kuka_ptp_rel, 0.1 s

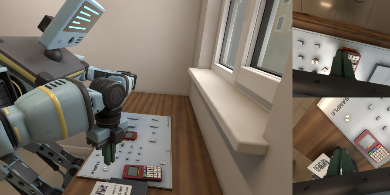R joints 135 59 -90 114 -82 96 -94, 477 -289 114, 0 0 -100, 52 86 0, 6. L joints 116 10 -83 111 84 -98 99, 391 -25 40, 0 0 -100, 2 100 0, 3. Torso joints 280. Base. Camera 613 -682 460, -8 94 -34, 99 10 4

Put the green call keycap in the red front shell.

R: GRIP(7.8)
L: GRIP(6.3)
